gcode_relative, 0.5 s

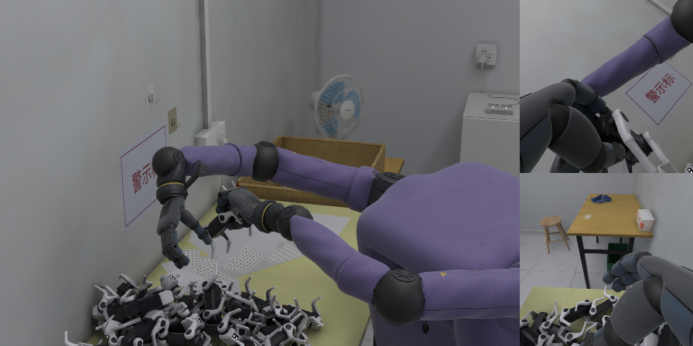R 592 -274 1032, -40 46 -80, 86 49 -15, 75, tips 15 -5 105, 26 86 107, 7 86 107. L 500 -298 1079, 29 -70 -66, -16 64 -75, 23, tips 17 -19 105, 26 -58 106, 7 -58 106. Camera 1238 1220 1778, -44 -83 -34, -88 48 -1

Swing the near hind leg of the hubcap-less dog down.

T1 G91 G1 X-19.1 Y30.6 Z57.7 A-3.3 B11.8 C11.7 S75.3
T2 G91 G1 X0.4 Y0.2 Z-0.1 A0.0 B0.0 C0.0 S8.5
